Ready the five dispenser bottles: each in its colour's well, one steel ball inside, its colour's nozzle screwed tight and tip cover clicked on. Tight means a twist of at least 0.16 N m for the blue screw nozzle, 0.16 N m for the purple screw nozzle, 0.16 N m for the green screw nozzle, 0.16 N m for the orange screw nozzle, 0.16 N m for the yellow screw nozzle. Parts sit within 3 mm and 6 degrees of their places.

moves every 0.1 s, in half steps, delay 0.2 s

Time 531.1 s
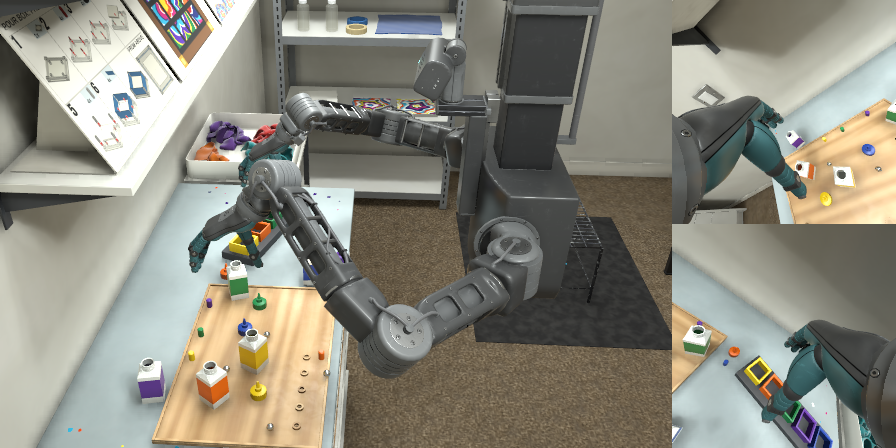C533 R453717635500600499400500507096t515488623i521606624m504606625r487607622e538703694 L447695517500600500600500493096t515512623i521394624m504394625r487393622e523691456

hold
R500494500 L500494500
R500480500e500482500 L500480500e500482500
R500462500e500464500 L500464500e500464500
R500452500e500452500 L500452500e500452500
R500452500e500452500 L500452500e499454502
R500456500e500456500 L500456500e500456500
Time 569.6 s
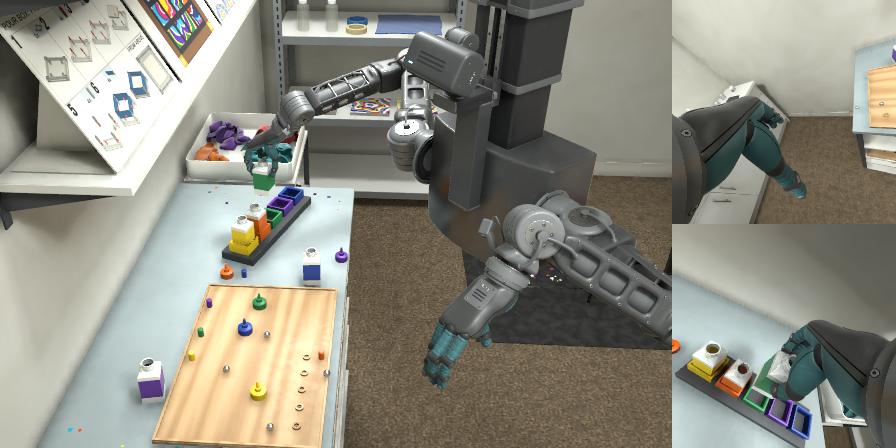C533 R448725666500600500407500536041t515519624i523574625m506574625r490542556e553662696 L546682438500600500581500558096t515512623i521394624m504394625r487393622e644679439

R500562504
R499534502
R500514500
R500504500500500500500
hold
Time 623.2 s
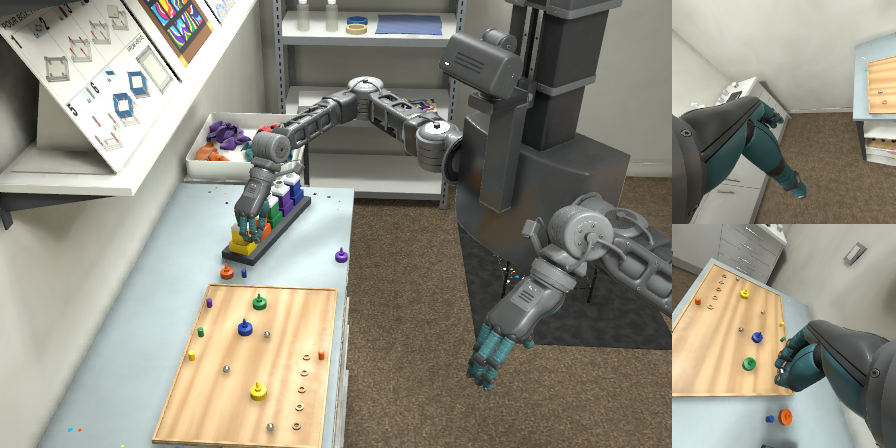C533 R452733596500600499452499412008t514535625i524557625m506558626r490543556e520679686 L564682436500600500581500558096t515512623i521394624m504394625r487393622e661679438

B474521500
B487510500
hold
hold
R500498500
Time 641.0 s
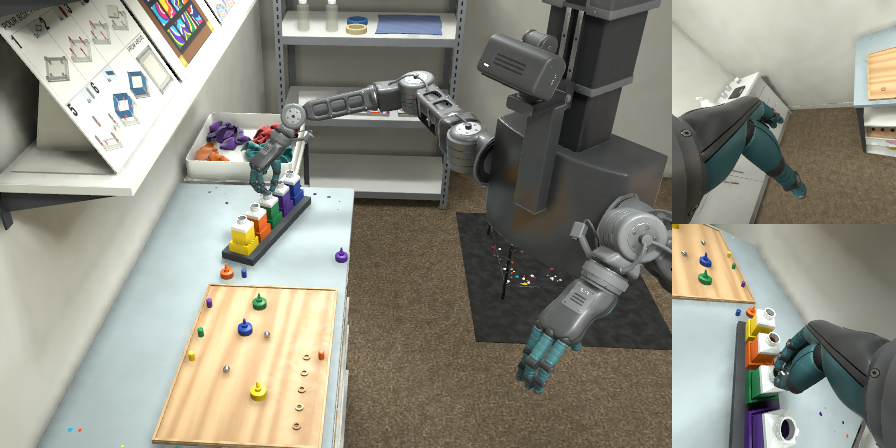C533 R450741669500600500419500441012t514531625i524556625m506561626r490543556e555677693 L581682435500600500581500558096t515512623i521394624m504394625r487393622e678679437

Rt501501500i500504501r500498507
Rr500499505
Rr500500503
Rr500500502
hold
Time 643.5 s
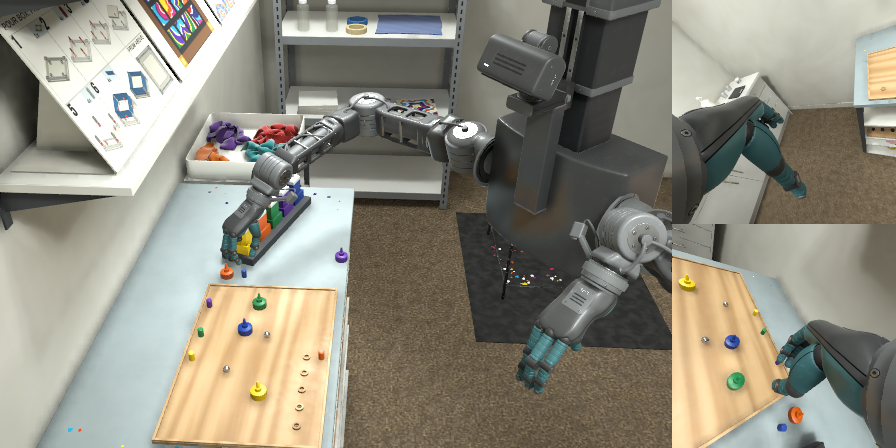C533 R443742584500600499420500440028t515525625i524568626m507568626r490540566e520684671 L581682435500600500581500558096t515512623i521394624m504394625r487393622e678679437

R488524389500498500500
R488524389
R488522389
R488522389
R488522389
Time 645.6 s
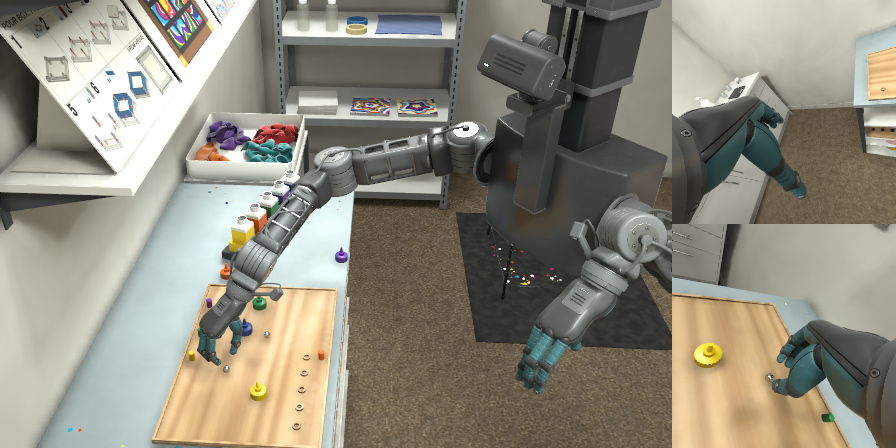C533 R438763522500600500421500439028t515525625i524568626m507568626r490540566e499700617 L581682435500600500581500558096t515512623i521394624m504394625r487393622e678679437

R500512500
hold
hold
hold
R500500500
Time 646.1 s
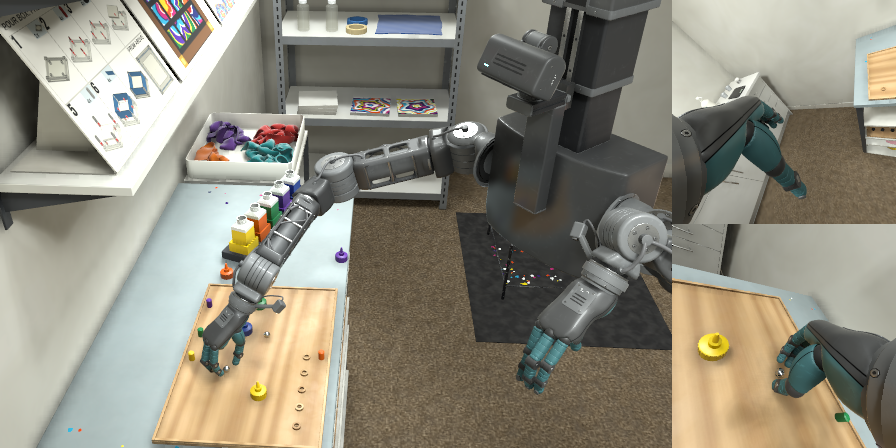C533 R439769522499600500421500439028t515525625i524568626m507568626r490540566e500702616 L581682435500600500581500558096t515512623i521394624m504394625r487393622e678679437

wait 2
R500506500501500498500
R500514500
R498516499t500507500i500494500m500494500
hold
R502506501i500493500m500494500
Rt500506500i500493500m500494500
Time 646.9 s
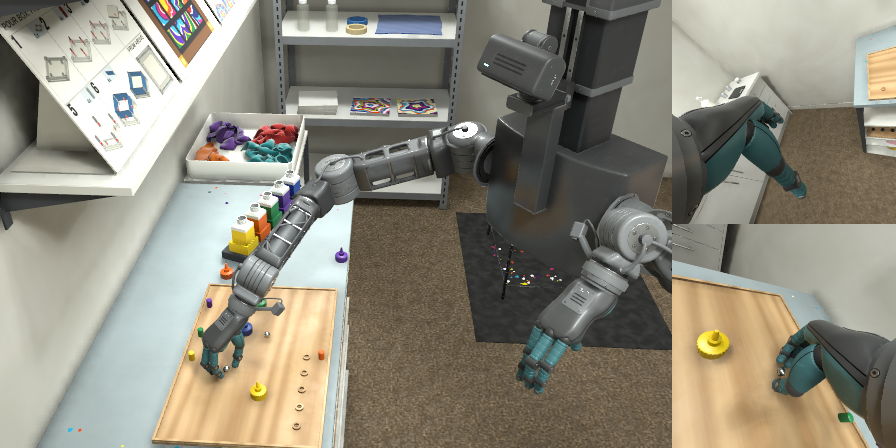C533 R438771521500600500421500439023t515528625i524565626m507565626r490540566e500703615 L581682435500600500581500558096t515512623i521394624m504394625r487393622e678679437

R502506501i500493500m500494500
Rt500506499i500493499m500494499
R502506501t500506499i500492499m500493499
R502504501t501507498i499497499m499498499
Rt501511497i498497498m499497498r500501498
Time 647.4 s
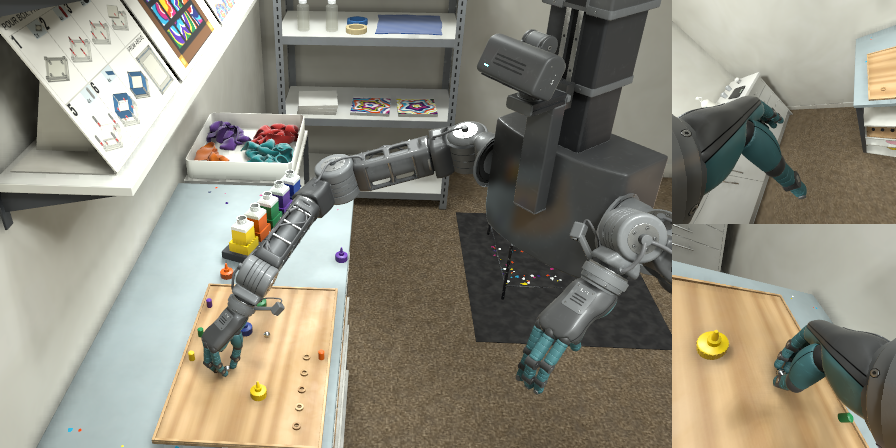C533 R439771521500600500421501439010t515531625i524556626m507557626r490540566e500703615 L581682435500600500581500558096t515512623i521394624m504394625r487393622e678679437

Rt501512496i498497498m499497497r500500497
Rm500496498r500500497
Ri499495498r500500497
Rr500500497
R500488504
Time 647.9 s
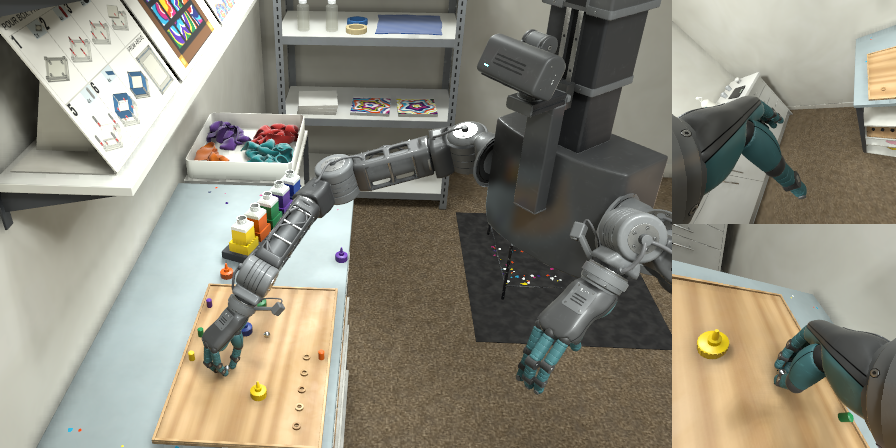C533 R439771521500600500421501439008t515533624i524556626m506557625r490540563e500703615 L581682435500600500581500558096t515512623i521394624m504394625r487393622e678679437

R500462511r500500497
R500438530
R503430560500502500500
R505436587r500501498
R505446602
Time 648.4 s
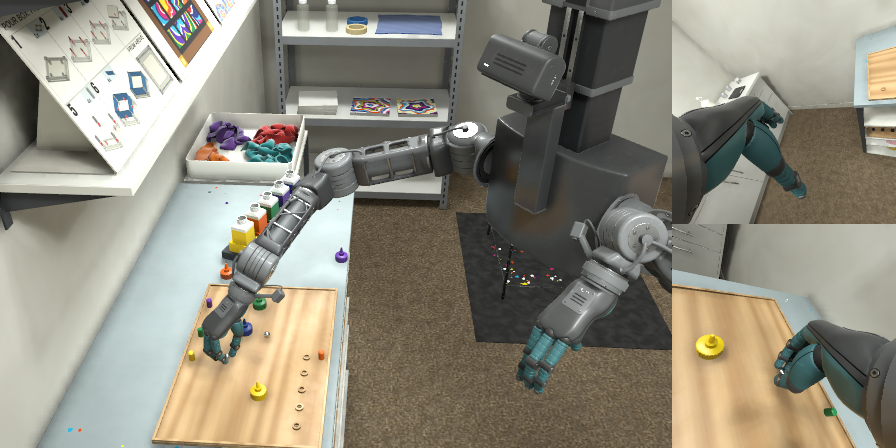C533 R439762526500600500421500439008t515533624i524556625m506557625r490541558e499700619 L581682435500600500581500558096t515512623i521394624m504394625r487393622e678679437

R505458606498502499500
R504466608r500501499e528470594
R505472611501502498500
R505472611501502498500
R505474611501504498500
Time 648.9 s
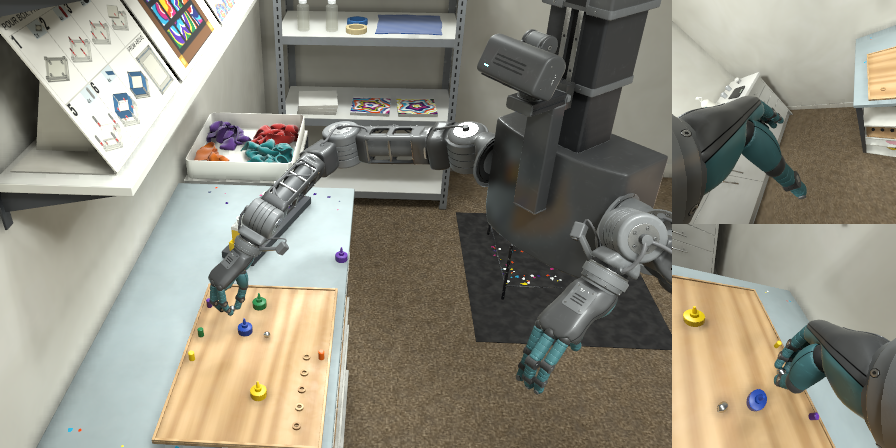C533 R439750552500600500420500440008t515533624i524556625m506557625r490542556e503693644 L581682435500600500581500558096t515512623i521394624m504394625r487393622e678679437

R505474613
R505474613500502500500
R505474613500502500500
R505474611
R505474611501502498500
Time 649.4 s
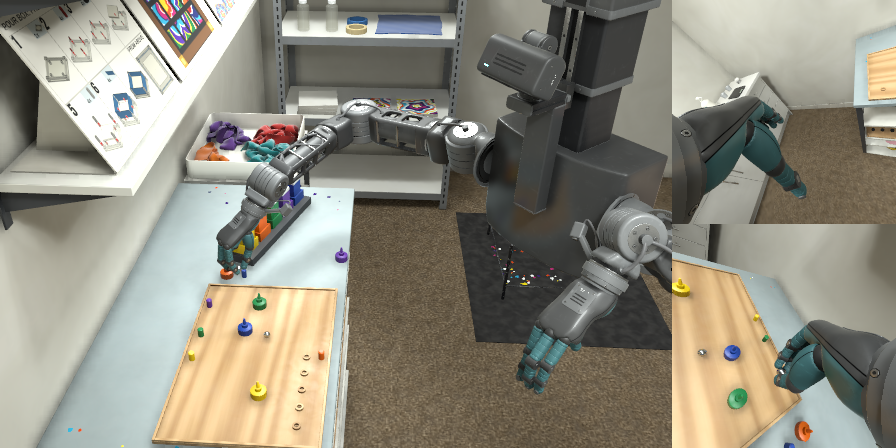C533 R440743582500600500418500442008t515533624i524556625m506557625r490542556e515687665 L581682435500600500581500558096t515512623i521394624m504394625r487393622e679679437

R505474611500502500500
R505474611500504500500
R505478613
R505482613
R504486614500502500500e552488531
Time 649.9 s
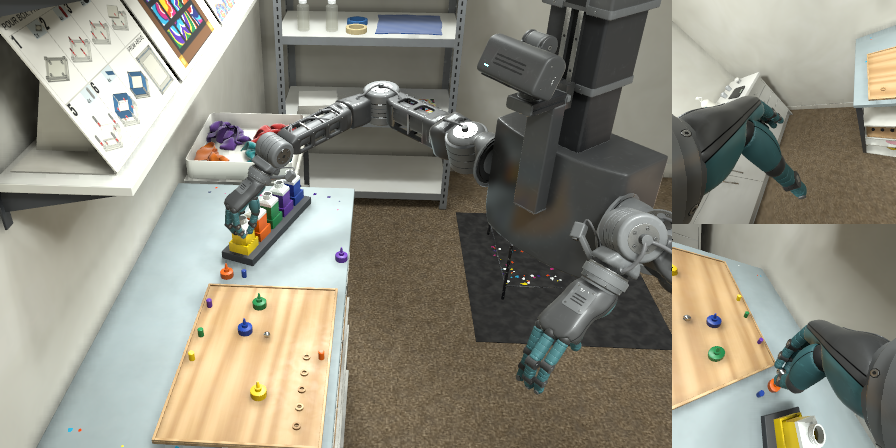C533 R441736610500600500417500444008t515533624i524556625m506557625r490542556e530680680 L581682435500600500581500558096t515512623i521394624m504394625r487393622e679679437

R504490614e549496527
R506492615500504500500e547492522
R506494613e542490518
R504504597501502498500e529500512
R502516568e517502507
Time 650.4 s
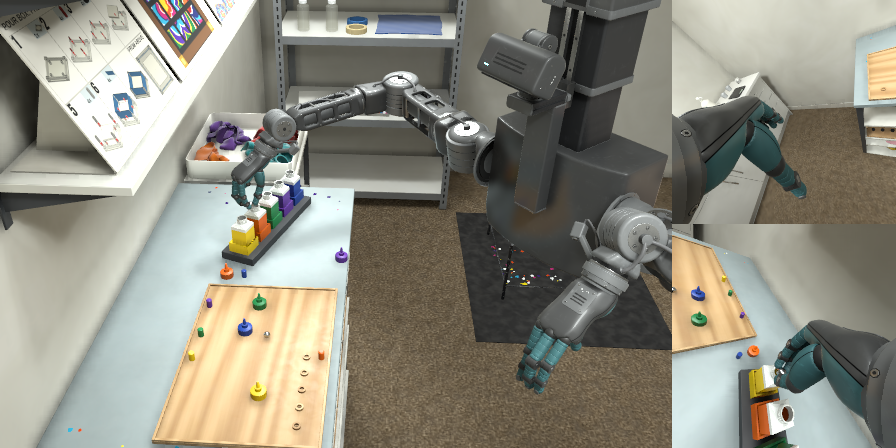C533 R442733640500600500416499446008t515533624i524556626m506557625r490542556e543676688 L581682435500600500581500558096t515512623i521394624m504394625r487393622e679679437

R502524538
R501518518
R500504506500502500500
R500500500t500509498m500495498r499501500
hold
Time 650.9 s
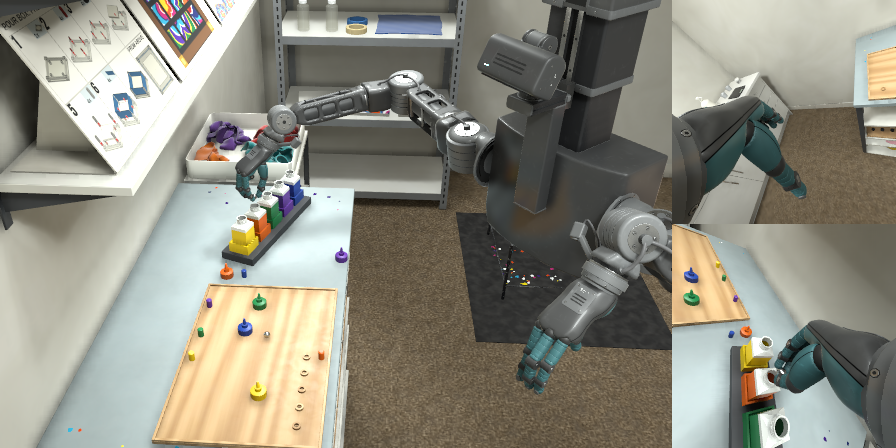C533 R442737653500600499416500446008t515533624i524556625m506557625r490542556e547676690 L581682435500600500581500558096t515512623i521394624m504394625r487393622e679679437

hold
hold
hold
R500510500
R499518497
R499524497
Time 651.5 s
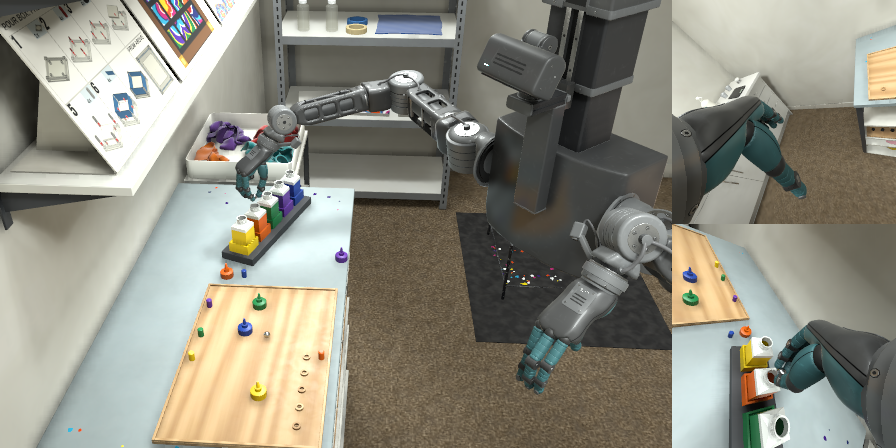C533 R442737653500600500415500447009t514533625i524556625m507557625r489543556e547676690 L581682435500600500581500558096t515512623i521394624m504394625r487393622e679679437

R499520497t500508498i499496499m499496498
R500514500502500501500t500503500i500499500m500499500
Rt500499500i500501500m500501500
Rt500497500i500503500m501503500
Rt500495500i500506500m500505500
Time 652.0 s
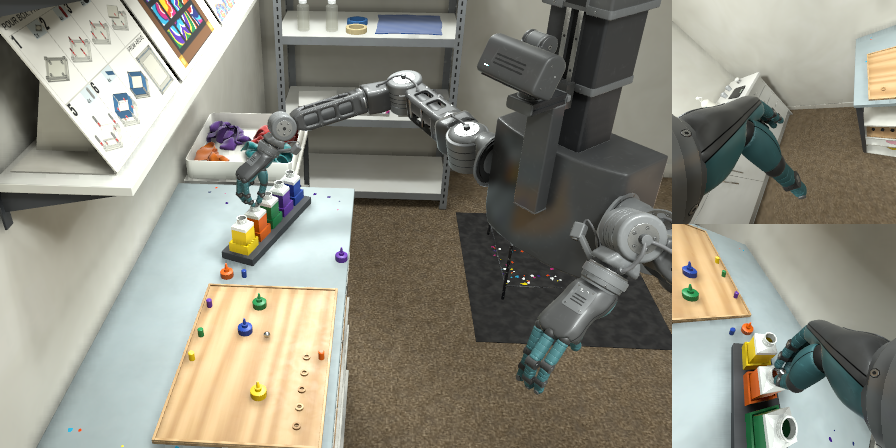C533 R442741653500600500415500447009t514533625i524556626m506557626r489543556e547676689 L581682435500600500581500558096t515512623i521394624m504394625r487393622e679679437

Rt501495499i500508499m500507499r500498504
Rt501499500i500505500m500504500r500499505
Rt501501499m500502500r501499505
Rt500502500r501499505
Rr500499504
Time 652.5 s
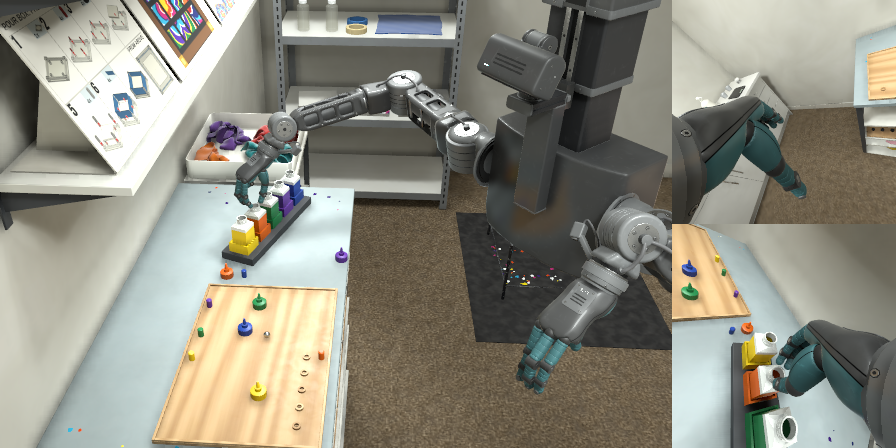C533 R442741653500600500415500447022t515527625i524564625m507565625r489542559e547676689 L581682435500600500581500558096t515512623i521394624m504394625r487393622e679679437

Rr500499504
hold
hold
R501478492500498500500
R503458477500496500500t500496500i500504500m500504500
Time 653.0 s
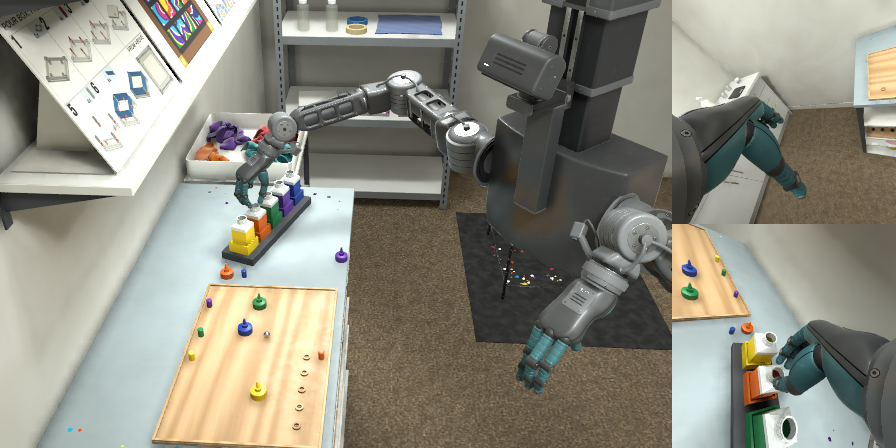C533 R442741653500600500415500447020t515529625i524564626m507565625r490540566e547676689 L581682435500600500581500558096t515512623i521394624m504394625r487393622e679679437

R506458444500490500500
R511476411500486500500
R513492393500482500500
R514500391500482500500
R513506393498482499500
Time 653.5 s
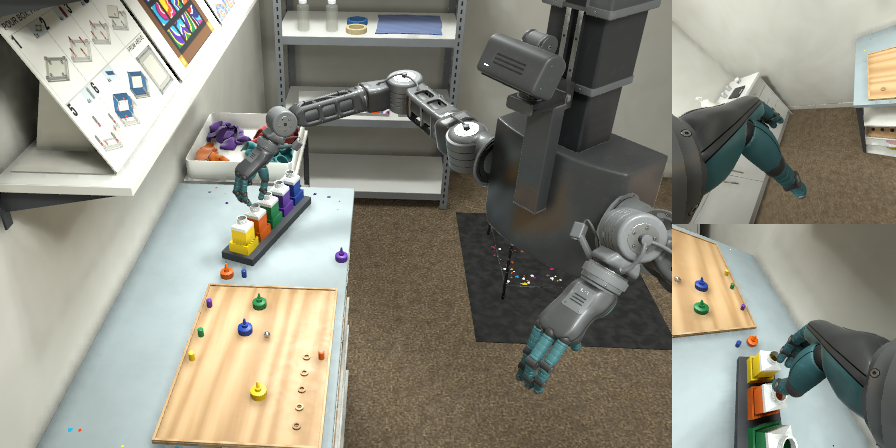C533 R443734642500600500419500442028t515526625i524568626m507568625r490540566e546675689 L581682435500600500581500558096t515512623i521394624m504394625r487393622e679679437

R513512393498482499500
R513518393500482500500
R514522395500482500500
R514526395500482500500
R514528395500482500500
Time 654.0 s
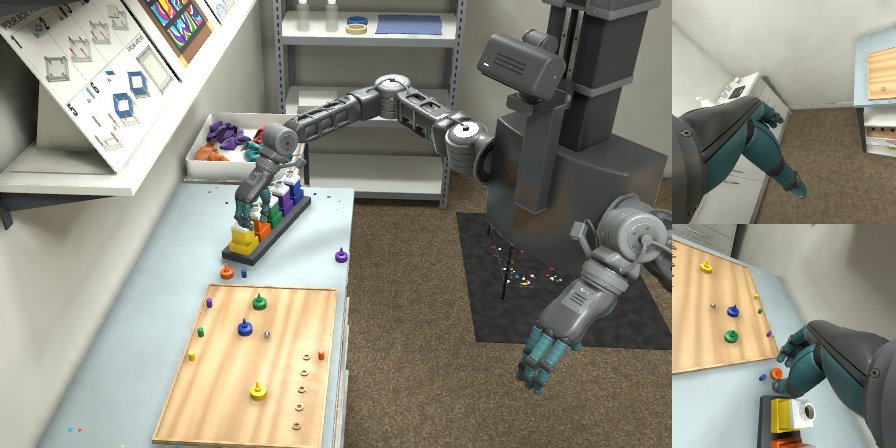C533 R447736614500600500429500429028t515525625i524568626m507569625r490540566e536677684 L581682435500600500581500558096t515512623i521394624m504394625r487393622e678679437

R514528395498482499500
R513528397498482499500
R513528397500482500500
R512526394500482500500
R512526394499484502500e448520443
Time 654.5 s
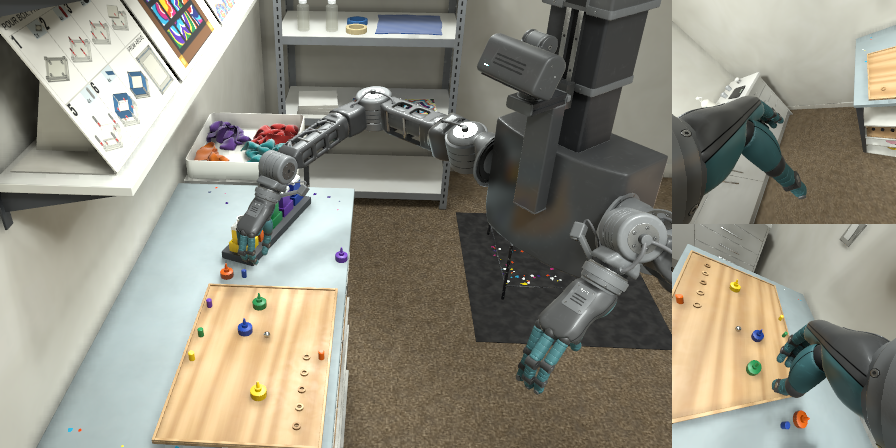C533 R452743587501600500441500419028t515525625i524568626m507569625r490540566e524683675 L581682435500600500581500558096t515512623i521394624m504394625r487393622e678679437

R513528397499484502500
R512530399500482500500
R512538405500484500500
R510542430500488500500
R505542463
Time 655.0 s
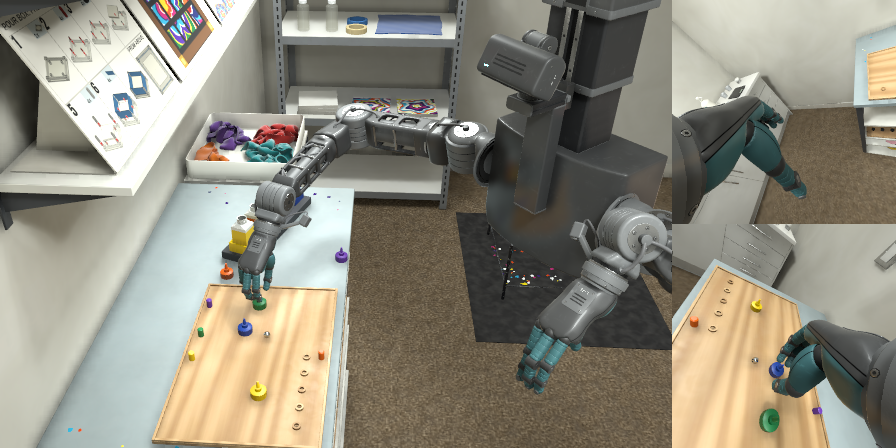C533 R455751560500600500455500411028t515525625i524568626m507569625r490540566e511689659 L581682435500600500581500558096t515512623i521394624m504394625r487393622e678679437

R501528487
R500512496
hold
hold
hold
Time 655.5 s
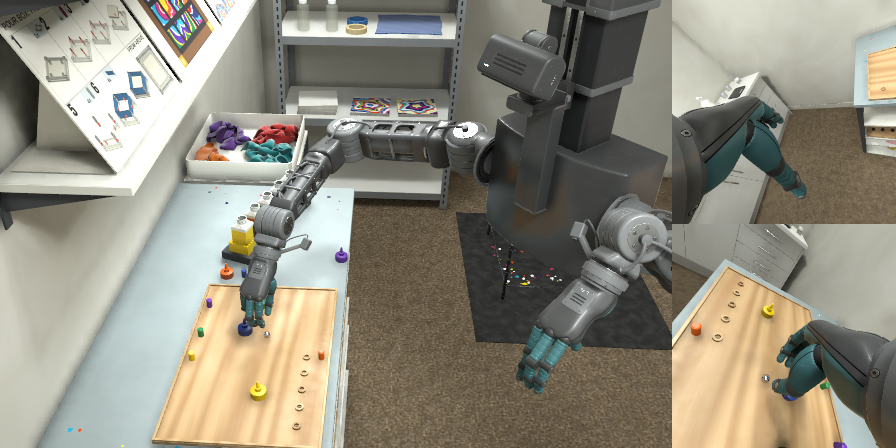C533 R457759550501600500460500408028t515525625i524568626m507569625r490540566e507693651 L581682435500600500581500558096t515512623i521394624m504394625r487393622e678679437

hold
R500500500
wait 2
R507520499
R514540497499498502500
R512550497
R504542500
R500526500
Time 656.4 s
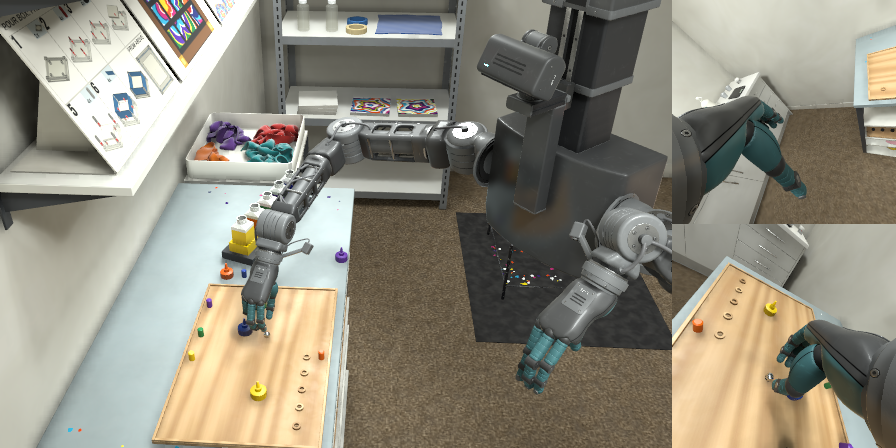C533 R458763550500600500460500408028t515525625i524568626m507569625r490540566e507694651 L581682435500600500581500558096t515512623i521394624m504394625r487393622e678679437

R500512500
hold
hold
hold
hold
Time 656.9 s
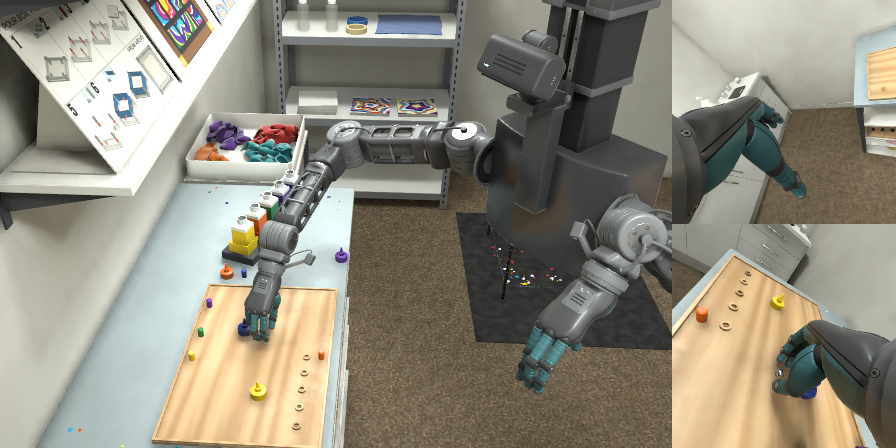C533 R459769550500600500460500408028t515525625i524568626m507569625r490540566e507696650 L581682435500600500581500558096t515512623i521394624m504394625r487393622e678679437

hold
R499506502
R497514501
R500518500501500498500t500507500i500494500m500495500
R500512500
Ri500494500m500495500
R503506499t500509499i500494500m500494500
Ri500494500m500495500
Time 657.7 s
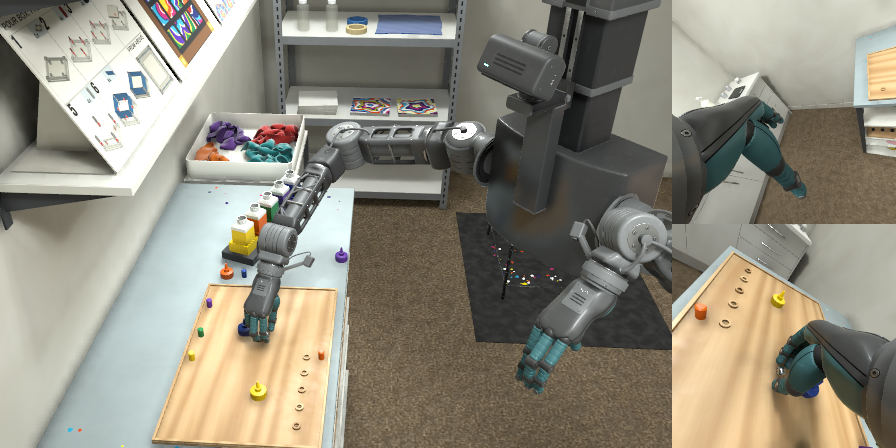C533 R458770550500600500460500408024t515526625i524564626m507565625r490540566e507697649 L581682435500600500581500558096t515512623i521394624m504394625r487393622e678679437

R501504498t500509499i500493500m500494500
R501502498i500493500m500494500
Rt500502499i499497499m500499499
Rt500506498i499497498m499498498r500500499
Rt501512496i498496497m499496497r500500497
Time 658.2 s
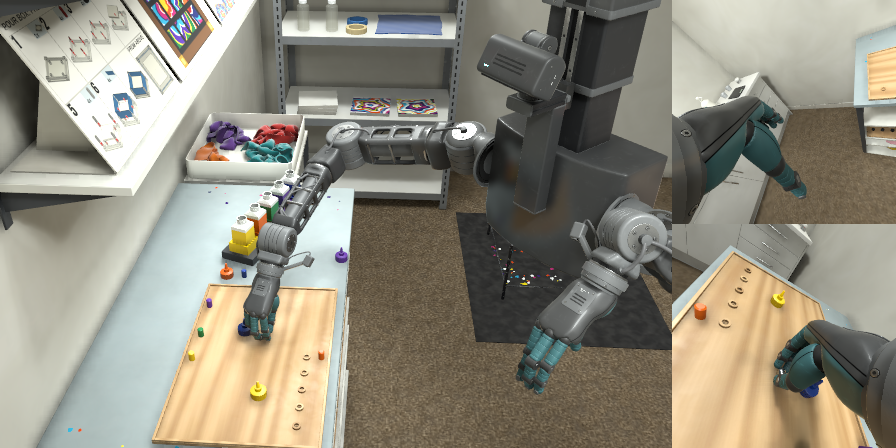C533 R458770550500600500460500408010t515532625i525556627m507558626r490540566e506697649 L581682435500600500581500558096t515512623i521394624m504394625r487393622e678679437

R502502501i499496498
Rt502510498r500500497
Ri499495499r500500497
R500486500
R500460500t501509497r500500497
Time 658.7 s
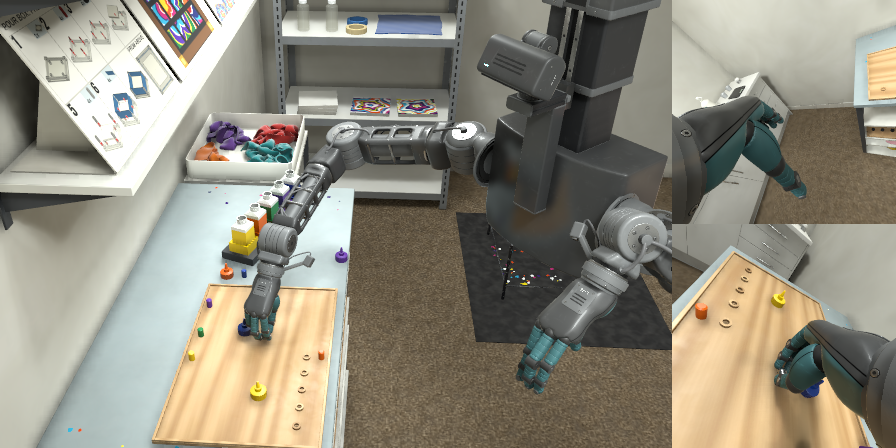C533 R459771550500600500460500408008t515534624i524556625m506558625r490540563e507697649 L581682435500600500581500558096t515512623i521394624m504394625r487393622e678679437

R496430509500502500500
R492410529500504500500r500501497
R486414553500506500500
R481436581500510500500
R476456598500512500500r500501498
